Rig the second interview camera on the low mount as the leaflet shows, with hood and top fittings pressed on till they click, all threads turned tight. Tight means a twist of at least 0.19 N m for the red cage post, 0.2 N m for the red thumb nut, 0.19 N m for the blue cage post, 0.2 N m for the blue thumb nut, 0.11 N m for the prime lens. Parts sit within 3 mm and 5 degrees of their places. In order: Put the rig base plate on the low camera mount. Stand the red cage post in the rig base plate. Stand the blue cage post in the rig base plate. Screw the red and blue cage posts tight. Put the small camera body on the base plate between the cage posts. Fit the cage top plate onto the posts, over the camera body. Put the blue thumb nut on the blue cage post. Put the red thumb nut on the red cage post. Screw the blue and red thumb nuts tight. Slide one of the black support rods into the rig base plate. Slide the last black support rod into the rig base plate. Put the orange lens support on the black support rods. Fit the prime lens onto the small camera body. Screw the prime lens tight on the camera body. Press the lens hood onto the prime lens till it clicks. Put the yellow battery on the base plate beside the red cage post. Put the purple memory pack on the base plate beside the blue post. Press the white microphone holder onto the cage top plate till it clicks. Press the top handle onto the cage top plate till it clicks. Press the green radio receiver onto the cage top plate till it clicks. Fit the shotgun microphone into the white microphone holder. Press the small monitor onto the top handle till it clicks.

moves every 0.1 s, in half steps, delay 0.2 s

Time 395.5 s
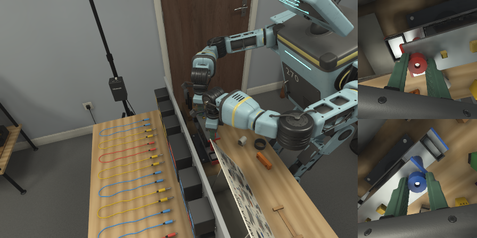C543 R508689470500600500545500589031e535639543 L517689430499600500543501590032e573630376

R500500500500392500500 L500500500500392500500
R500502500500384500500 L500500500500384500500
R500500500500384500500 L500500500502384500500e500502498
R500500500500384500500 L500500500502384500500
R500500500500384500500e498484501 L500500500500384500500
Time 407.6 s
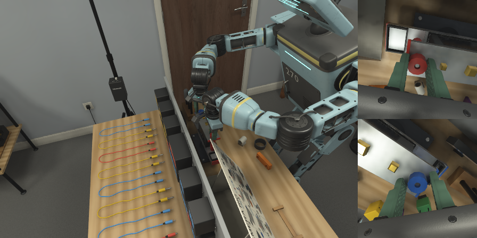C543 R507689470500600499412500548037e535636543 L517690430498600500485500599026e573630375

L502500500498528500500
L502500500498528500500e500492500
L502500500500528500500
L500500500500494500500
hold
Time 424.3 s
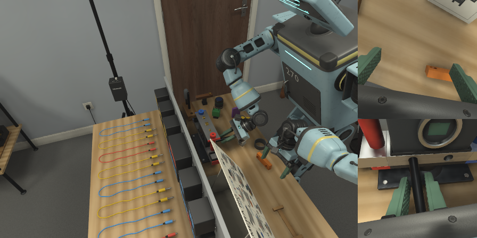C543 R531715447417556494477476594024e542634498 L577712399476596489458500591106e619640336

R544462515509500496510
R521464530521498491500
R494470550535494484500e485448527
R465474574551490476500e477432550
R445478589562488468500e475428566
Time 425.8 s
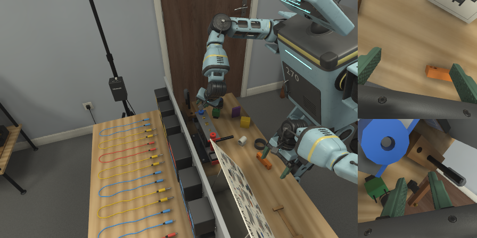C543 R505694497476581554410460519034e535608531 L577712399476596489458500591106e619640336

R452486550517486457500
R471494534512490470500
R485498519506494483500
hold
hold
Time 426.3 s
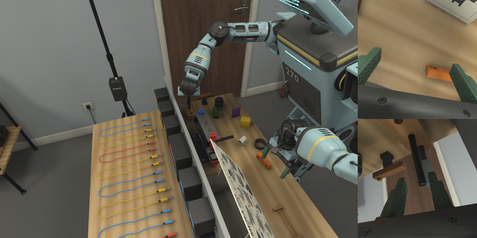C543 R492691511500575566400498502034e534615530 L577712398476596489458500591106e619640336

hold
R498508508
R500520516
R501532527502498500500
R500536533
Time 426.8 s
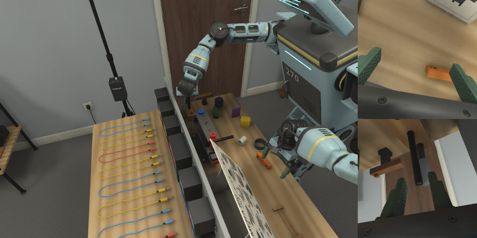C543 R492693512501575566400499502034e534616531 L577712398476596489458500591106e619640336

R501532529
R500524523
R499516514e500518516
R500510508500500500466e500518515
Re500510508
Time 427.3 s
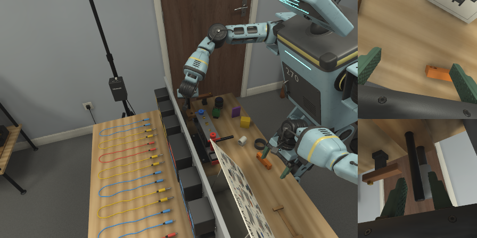C543 R492700520500574567400499501034e533621536 L577712399476596489458500591106e619640336

hold
hold
R500498500
R500488500
R500472500
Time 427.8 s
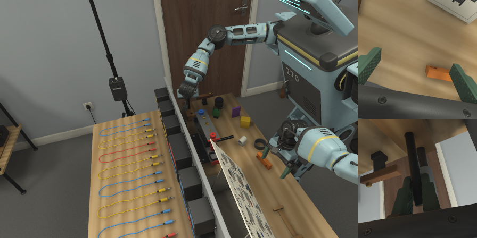C543 R492701520500575567400499501014e533622537 L577712399476596489458500591106e619640336

R500454500
R500446500
R502452500
R500464500
R500480500
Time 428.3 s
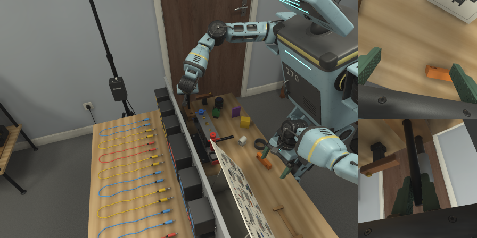C543 R492691520500575567400499501014e534615540 L577712399476596489458500591106e619640336

hold
hold
hold
R511502497500500502500
R527504490499502504500
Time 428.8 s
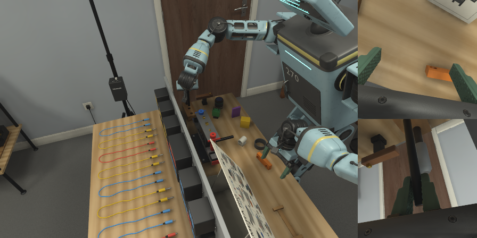C543 R492688520500574567400499501014e534614540 L577712399476596489458500591106e619640336

R551508484497504514500
R574512477492508525500
R590518469482514541500
R600524463474520553500
R597528458469524558500
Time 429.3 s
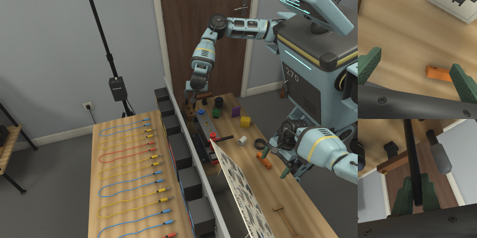C543 R508691515488578562402480508014e535611546 L577712399476596489458500591106e619640336

R589532456465526557500
R583538449460526554500
R581542442455528555500
R575548430450528553500
R567552420444528552500
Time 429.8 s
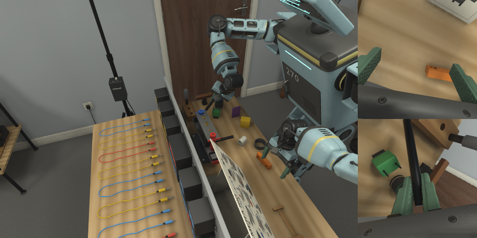C543 R532700502457581540430442542014e534616544 L577712399476596489458500591106e619640336

R555554411438526548500
R543552402435524544500
R529546400437522536500e519576416
R515540407443516529500e522540413
R504528427458510520500e518524435
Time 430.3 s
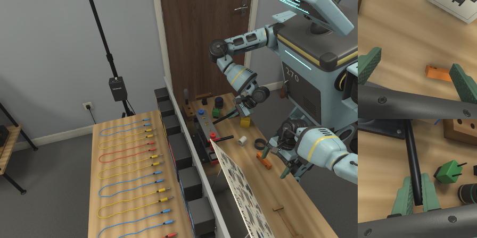C543 R546713478430571510469457585014e536640523 L577712399476596488458500591106e619640336

R500516452472506512500
R498508475486504505500
hold
hold
R500500502500500500500
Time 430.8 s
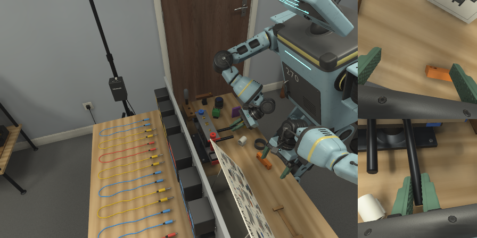C543 R546718466423564499477475594014e539645513 L577712399476596489458500591106e619640336

R498500501
R496500499
R494500499
R492498498
R490498498
R488500497
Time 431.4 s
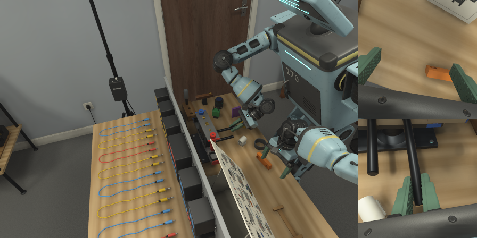C543 R545718466424564499477475594014e539644514 L577712399476596489458500591106e619640336

R488500497
R488500497
R490500498
R490500498
R490500498
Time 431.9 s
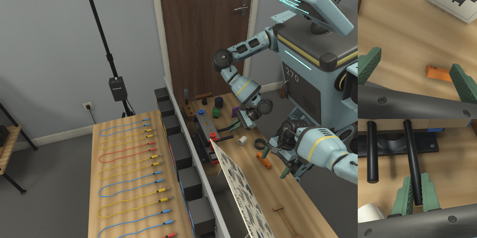C543 R542718465424564499477475594014e538643515 L577712399476596489458500591106e619640336

R488500497
R488500497
R490500498
R490500498
R488500497
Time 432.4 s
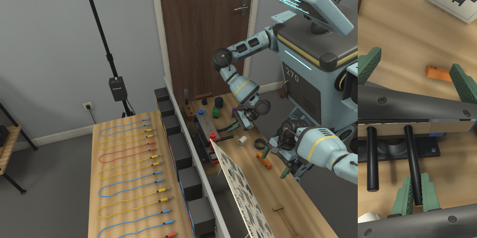C543 R539718464424564499477475594014e538642515 L577712399476596489458500591106e619640336

R488500497
R490500498
R490500498
R488500497
R488500497
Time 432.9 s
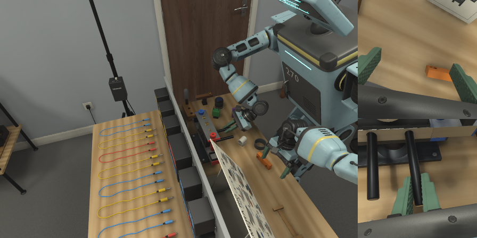C543 R537718464423564499478475594014e537642516 L577712399476596489458500591106e619640336

R490500498
R490500498
R488500497
R488500497e498490500
R490500498
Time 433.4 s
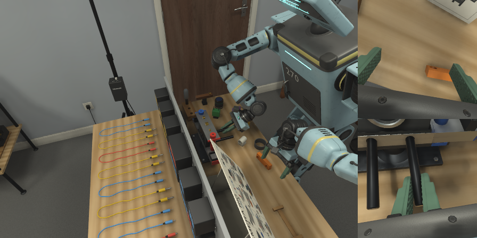C543 R534718463423564499477475594014e537641517 L577712399476596489458500591106e619640336

R486500497
R481500495
R498500500500500500500
hold
hold
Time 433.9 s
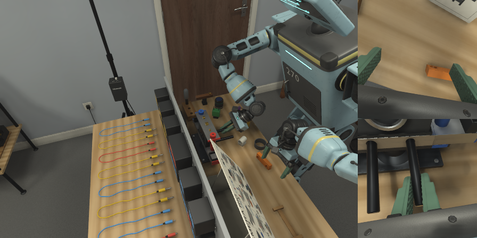C543 R533717463424565499478475594014e537640516 L578712399476596488458500591106e619640336

hold
hold
hold
R498500500498500501510 L498504510
L498508524
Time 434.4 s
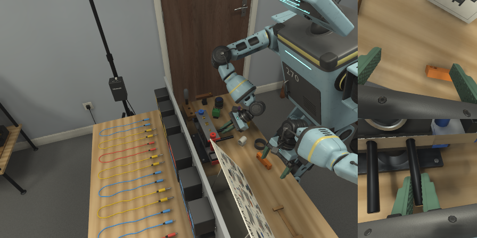C543 R533717463424565499477475594014e537640516 L577712399476596489458500591106e619640336

L499514545
L499520562
R506494501 L501524570
R514488501 L503524569
R529476501 L503520552
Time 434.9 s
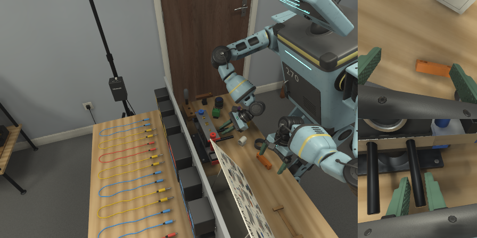C543 R533717463424565498478476594024e537640517 L577715409476596489458500591106e607648344

R541466500 L504514532
R549456500502498499500e501478478 L503506513
R552456507505496497540e502456468
R539462524513488491540e496446491 L500500500
R521474547525478482540e486442532
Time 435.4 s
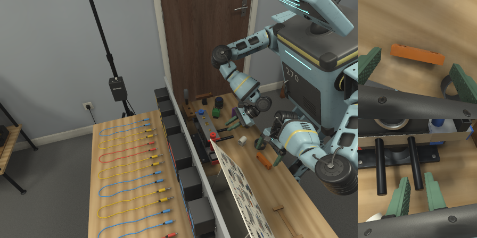C543 R543709463424565498476475594024e537635512 L578719419476596488458500591106e600654350

R496488575538464472530e478426579
R479494594544450464500e484408613
R472496602543442459500e499402636
R474494603539440458500e515400636
R482492598534440461500e529408625
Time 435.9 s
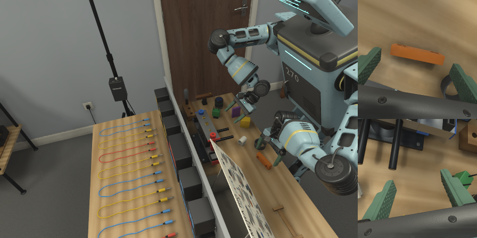C543 R545704478439579498447460575069e534619527 L578719419476596489458500591106e600654350

R489492592528440464500e539422607
R495488585521442466500e546434598 Le500494500
R501492579516448469500e546476606
R506500574513452472500e544518614
R509502572511452474500e547532609
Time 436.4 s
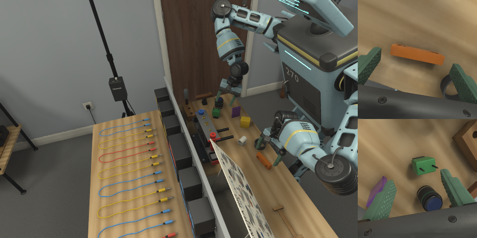C543 R540701507473596499405473516069e544596565 L578719419476596489458500591106e600653350

R512502577509452473500e557540611
R517504581506456475500e563548602
R515506564502468482500e554548580 L500502500
R509504539500482492500e537536549
R503504519501492496500e517518521
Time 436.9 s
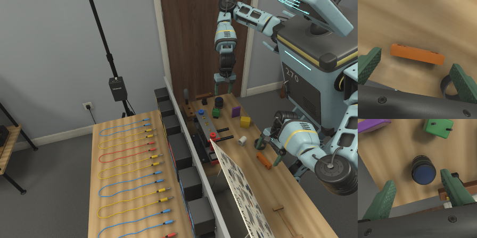C543 R543702527497600500403497475069e559607593 L578719419476596489458500591106e600653350

Re503506505
hold
hold
L496514499
L493530496
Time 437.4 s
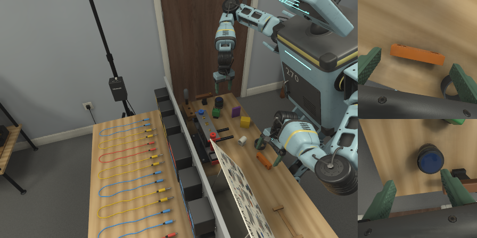C543 R544703531500600500405500470069e562609596 L578719419476596489458500591106e600654350

L491538496
L489536495
L493526496
L496516499500500500460
L498508500500500500460
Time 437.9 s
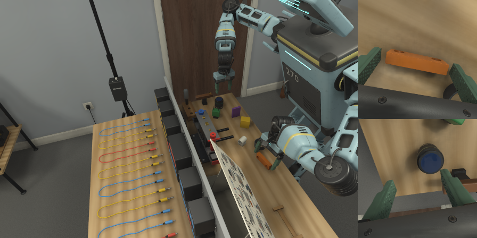C543 R544703531499600500405499470069e562609596 L576727418476596488458500591106e602657351

L500502500500500500460
L500500500500500500460
L500500500500500500490
L500500500500500500490
L500500500500500500490
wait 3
L500492500
L500482500
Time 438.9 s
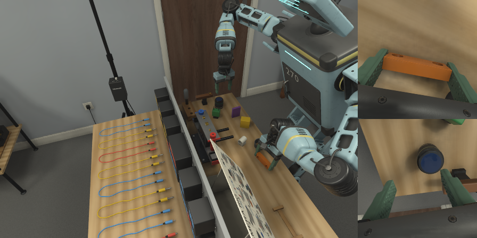C543 R544703531499600500405499470069e562609596 L575729418476596488458500591087e602657351

L500466502
L499452504500502500500
L493444519
L483444537500504500500e456478526
L468452560500508500500e438482548
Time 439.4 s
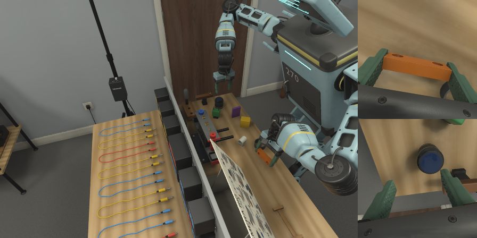C543 R544703531499600500405499470069e562609596 L575719420476596489459500591087e599653351

L454462575500510502500
L444474585500510502500
L438484590500512502500
L434496589500512502500
L435510585500512500500
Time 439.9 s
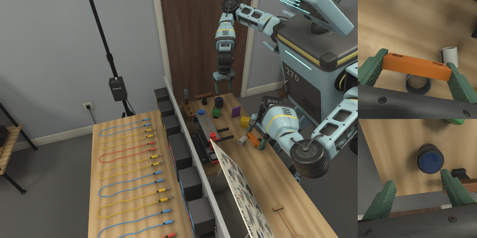C543 R544703531500600500405500470069e562609595 L562710440474596490467501594087e582651369

L441524572502510500500
L449532557501508502500
L464528536501506502500
L478520521500504502500
L490510508
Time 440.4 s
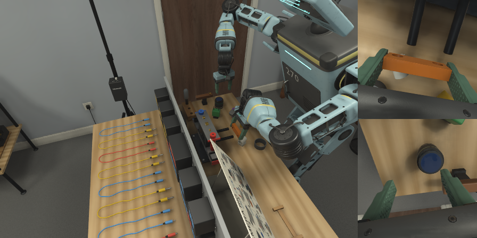C543 R544703531499600500405499470069e562609596 L548715457473596492474501597087e575653384

hold
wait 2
L500500500
L498500500
L496500499
L494500499
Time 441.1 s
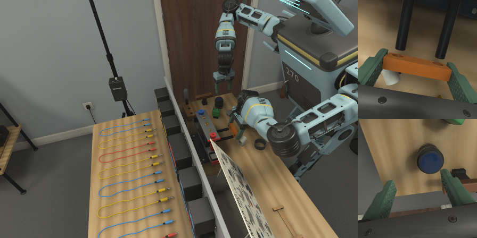C543 R544703531499600500405499470069e562609596 L546717459472596492476501597087e574654387

L492500498502500500500
L490500498
L488500497
L488500497
L490498498
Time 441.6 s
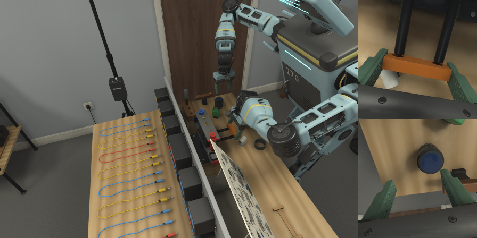C543 R544703531499600500405499470069e562609596 L544717458472596493476500597087e574653387

L492498498
L492500498
L494500499
hold
hold
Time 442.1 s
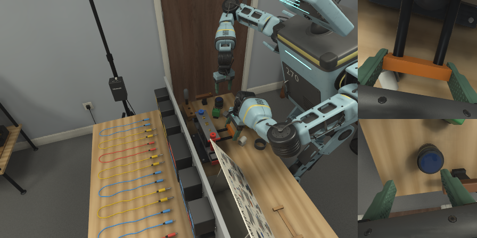C543 R544703531499600500405499470069e562609596 L542717458472596493476500597087e574653387

hold
L492498498
L484498496
L475500494
L467500492
L463498491
